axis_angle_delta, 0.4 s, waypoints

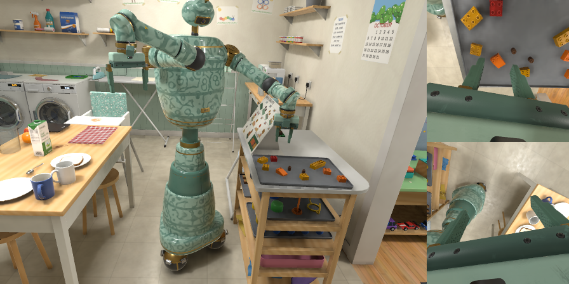R 337 -485 422, 0 0 -100, 0 -100 0, 110. L 546 173 160, -2 1 -100, 77 64 0, 46. Base. Camera 1264 -836 610, -72 58 -37, 61 79 5

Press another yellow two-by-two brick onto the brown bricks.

right position: 0.0 0.0 0.0
left position: -3.1 -6.7 -10.1; rotation: 0.01 -0.01 -1.00 3.4
base: 0.0 0.0 0.0
